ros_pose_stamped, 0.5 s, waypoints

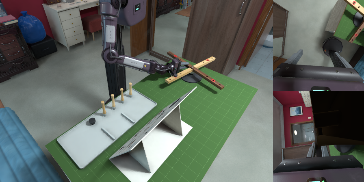R 509 27 74, 64 77 -8, -8 -3 -100, 17. L 338 406 360, 0 0 -100, 0 -100 0, 110. Base. Camera 711 -1063 761, -37 65 -67, 87 49 0
right_pose: {position: {x: 0.5086, y: 0.0266, z: 0.0736}, orientation: {x: -0.685, y: 0.263, z: -0.217, w: 0.644}}
right_gripper: {position: 0.0174}
left_pose: {position: {x: 0.3377, y: 0.4056, z: 0.3604}, orientation: {x: 1.000, y: -0.001, z: -0.001, w: 0.001}}
left_gripper: {position: 0.1100}
base: {forward: 0.0000, left: 0.0000, turn_left: 0.000}

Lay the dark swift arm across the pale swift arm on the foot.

right_pose: {position: {x: 0.5079, y: 0.0268, z: 0.0653}, orientation: {x: -0.667, y: 0.245, z: -0.236, w: 0.662}}
right_gripper: {position: 0.0004}
left_pose: {position: {x: 0.3379, y: 0.4055, z: 0.3603}, orientation: {x: 1.000, y: -0.001, z: -0.001, w: 0.001}}
